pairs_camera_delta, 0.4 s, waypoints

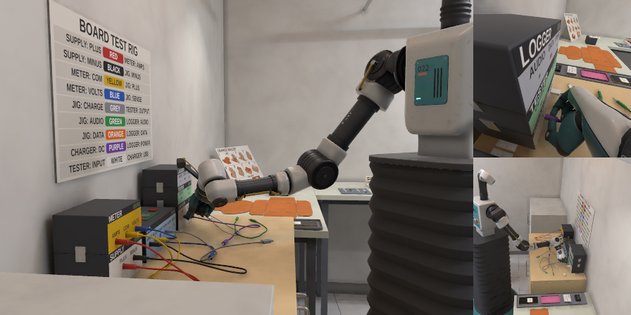R -155 196 1267, -49 85 18, 22 -8 97, 0, tips 16 35 106, 19 55 109, 7 45 63, -10 43 56, -22 42 51. Base. Camera 1198, -1 -100 -8

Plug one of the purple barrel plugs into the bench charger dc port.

position x=-8 y=-2 z=+1 rotation rx=+0.0 ry=-0.3 rz=+0.3 thumb thumb_x=+4 thumb_y=+19 thumb_z=-12 index index_x=+4 index_y=-19 index_z=-14 middle middle_x=+0 middle_y=+0 middle_z=+0 ring ring_x=+0 ring_y=+0 ring_z=+0 little little_x=+1 little_y=+0 little_z=+0 | base forward=+0 left=+0 turn_left=+0.0
